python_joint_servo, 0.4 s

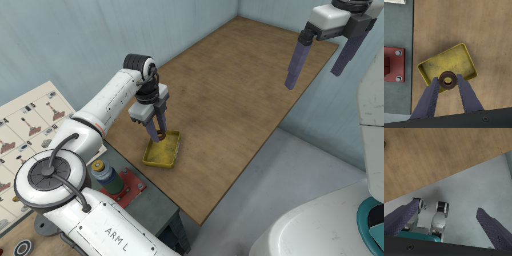R joints 151 27 -122 86 -39 97 -133, 409 -161 317, 0 0 -100, 0 -100 0, 128. L joints 113 38 -111 78 -71 88 -98, 540 250 112, 0 0 -100, 71 -71 0, 39. Torso joints 304. Base. Camera 95 249 658, 61 -16 -78, -31 -95 -6
right.servo_j([2.635, 0.473, -2.136, 1.504, -0.678, 1.698, -2.329])
right.gripper.move(0.128)
left.servo_j([1.981, 0.658, -1.936, 1.369, -1.235, 1.532, -1.712])
left.gripper.move(0.039)
torso.move(0.304)
base.move(0.000, 0.000, 0.000)

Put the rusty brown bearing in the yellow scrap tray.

right.servo_j([2.635, 0.473, -2.137, 1.506, -0.679, 1.696, -2.329])
left.servo_j([1.960, 0.673, -1.943, 1.385, -1.253, 1.509, -1.712])
left.gripper.move(0.029)
